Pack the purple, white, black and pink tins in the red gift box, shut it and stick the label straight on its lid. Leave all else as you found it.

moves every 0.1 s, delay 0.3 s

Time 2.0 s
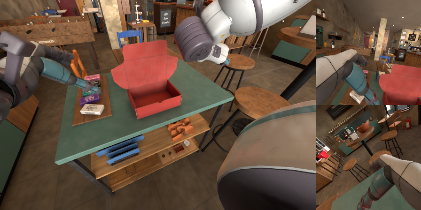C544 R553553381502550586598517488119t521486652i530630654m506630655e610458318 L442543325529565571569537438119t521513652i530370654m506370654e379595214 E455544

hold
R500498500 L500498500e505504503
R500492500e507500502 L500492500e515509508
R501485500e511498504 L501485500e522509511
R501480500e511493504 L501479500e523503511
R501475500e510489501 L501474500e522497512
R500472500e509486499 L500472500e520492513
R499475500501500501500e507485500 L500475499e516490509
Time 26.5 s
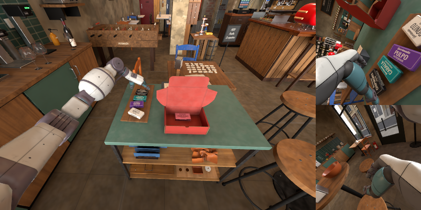C543 R662555267576550542539517409030t521533653i530583655m506583654e645474180 L464631440506589546401500513079t521510653i521374654m509446593e398597319 E515542

L501520510t500495501i500507501
L501516508t500492500i500510500
L500509505t500490500i500510500
Lt500490500i500497500
Lt500500501i500502500
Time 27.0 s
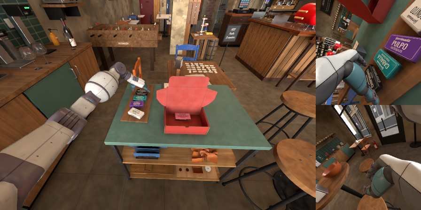C543 R662555267576550542539517409030t521533653i530583655m506583654e645474180 L465642445506589545401500514075t521508653i521379655m509446593e406598322 E515542

Lt500497501i501510501m500500497
L500499500t500493501i501518501m500501496
L500491499t500487501i501515501m500501496
L500480498t500485501m500500496
L499466495m500500496
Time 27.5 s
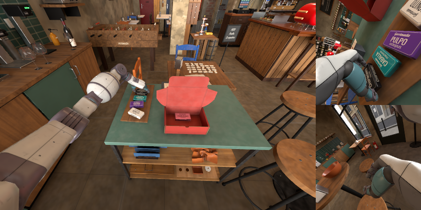C543 R662555267576550542539517409030t521533653i530583655m506583654e645474180 L465644447506589546401500514066t521502654i521385655m509446592e408598323 E515542

L499457490m500500496
L498461477500499500500m500500496
L499473462e464506480
L498487452499499500500i501514501m500500496e459511472
L498493448499499499500e460511469
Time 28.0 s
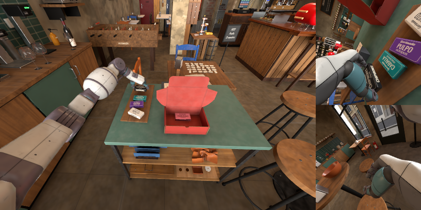C543 R662555267576550542539517409030t521533653i530583655m506583654e645474180 L464631444506589546401500514064t522502654i522387655m509446585e403596322 E515542

L498497447499499499500
L498498448500499499500m500499498
L499499447499499499500
L499498447499499500500
L501497447499499500500
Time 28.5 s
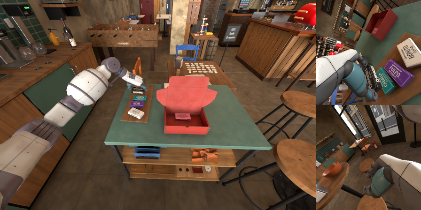C543 R663555267576550542539517409030t521533653i530583655m506583654e645474180 L464623420504588546401499511064t521501654i522387655m509446580e383600308 E515542

L504498447499499499500
L513498451499498499500
L522499455
L534500463499499500500
L543500472499499500500
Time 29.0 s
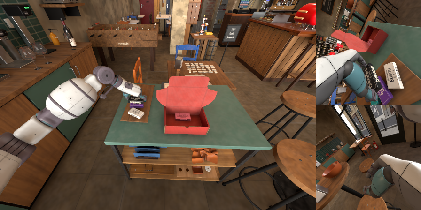C543 R663555267576550542539517409030t521533653i530583655m506583654e645474180 L465621392503588547400500508065t522501654i522387655m509445579e366601292 E515542

L549500483
L551500491
L553500495
L553500497500499500500
L553500497t501486502i500514501m500499500
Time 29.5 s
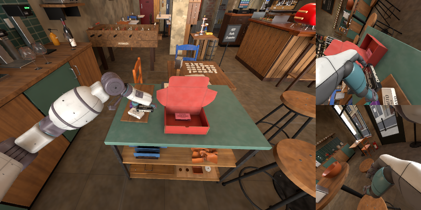C543 R662555267576550542539517409030t521533653i530583655m506583654e645474180 L483621375502589546400500505065t522501654i522387655m509445579e371606292 E515542

L552500497
L552500497
L552500497500499499500
L550500498
L547501498
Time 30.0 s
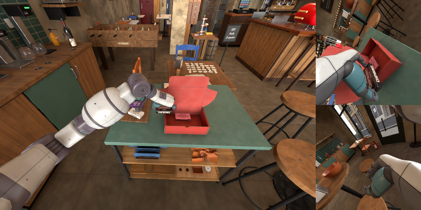C543 R662555267576550542539517409030t521533653i530583655m506583654e645474180 L511621373501589546400499504065t522501654i521386655m509444579e394614304 E515542

L537500498
L526500498
L513499499
hold
hold
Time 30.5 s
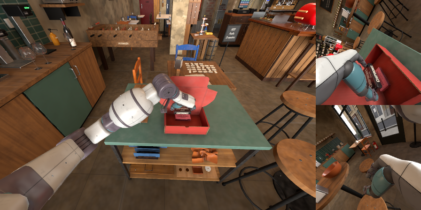C543 R662555267576550542539517409030t521533653i530583655m506583654e645474180 L536622372501589545400500503065t522501654i521386655m509444579e416618311 E515542

hold
L500511505
L501522511
L501531514
L500532513
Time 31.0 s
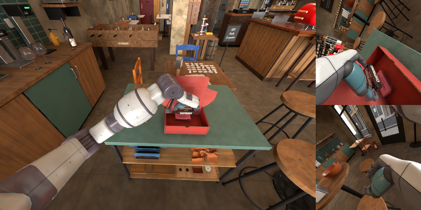C543 R662555267576550542539517409030t521533653i530583655m506583654e645474180 L540622372502589546400500503065t522501654i521386655m509444579e419618312 E515542

L499529509501500500500
L500523505t500490501i501511501
L500513502t500497500i500504500
L500505500t500501500i500499500
hold
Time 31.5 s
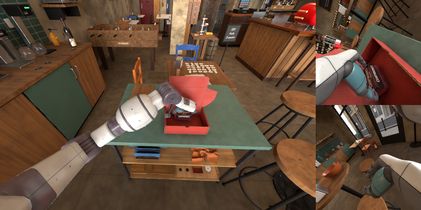C543 R662555267576550542539517409030t521533653i530583655m506583654e645474180 L540636378501589546400500503065t522501654i521386655m509444579e419621309 E515542

Li500499500
Lt500500501
Lt500502500i500497500
Lt500507499i500491500m500501504
Lt500509498m500500507
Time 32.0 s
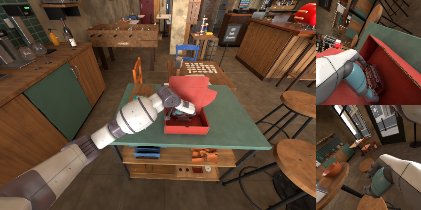C543 R662555267576550542539517409030t521533653i530583655m506583654e645474180 L540640378501589546400500503069t522504654i521384655m509444579e418623308 E515542

L500492496t500506499i501495500m500500507
L500481490t500501500m500500507
L498468484t500498501m500501506
L494460480t500498501m500501505e498493506
L479466485
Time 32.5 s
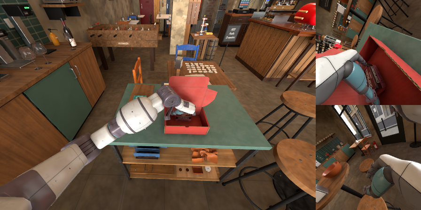C543 R662555267576550542539517409030t521533653i530583655m506583654e645474180 L540638377502589546400500503082t522513652i521374654m509445586e418622307 E515542

L461481494499499500500m500500502
L448493501
L444498505499498500500
L443499506
L445500506499499501500
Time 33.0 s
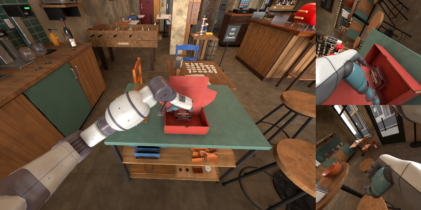C543 R662555267576550542539517409030t521533653i530583655m506583654e645474180 L529623370502589546400500503078t522510653i522376655m509446593e411619308 E515542

L445500506499499501500
L445500506499498501500
L445500506499498500500
L445500506
L446501510499498500500e464482478
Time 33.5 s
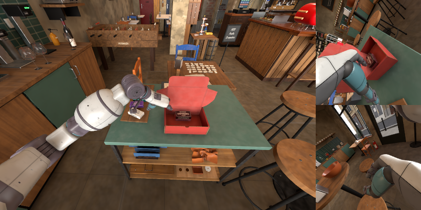C543 R662555267576550542539517410030t521533653i530583655m506583654e645474180 L499622373500589546400500500078t522510653i522376655m509446593e385613299 E515542

L448502515e470483481
L454506525498497501500
L461510534498497501500
L473512542498496500500
L484514545499496500500
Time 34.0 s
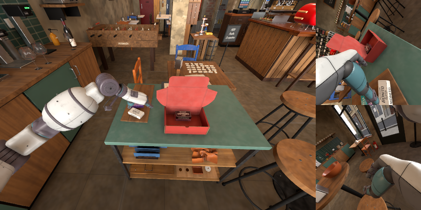C543 R663555267576550542539517410030t521533653i530583655m506583654e645474180 L470623378499590544400500497079t522510653i522376655m509446593e365604288 E515542

L493512539499497501500
L498509528500498501500
L501504515
L501501505
L501499501500499500500
